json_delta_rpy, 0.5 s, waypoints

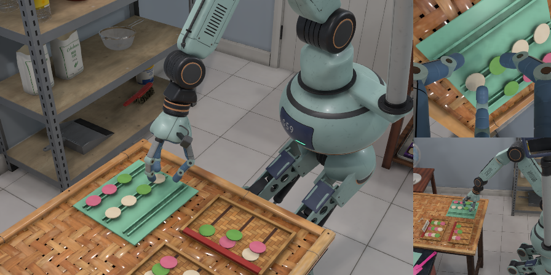R 520 90 76, 34 13 -93, 74 -65 18, 51, tips 0 -33 147, 29 17 147, -29 17 146. Base. Camera 929 944 853, -43 -69 -58, -85 53 0

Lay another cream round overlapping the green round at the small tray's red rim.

{"arm": {"position": {"x": 5.9, "y": -32.0, "z": -10.0}, "rotation": {"roll": -0.1, "pitch": -1.0, "yaw": 0.6}, "thumb": {"thumb_x": 0.0, "thumb_y": -0.3, "thumb_z": -0.7}, "index": {"index_x": -0.1, "index_y": -0.2, "index_z": 0.1}, "middle": {"middle_x": -0.1, "middle_y": -0.2, "middle_z": 0.0}}, "base": {"forward": 0.1, "left": -0.5, "turn_left": 0.0}}
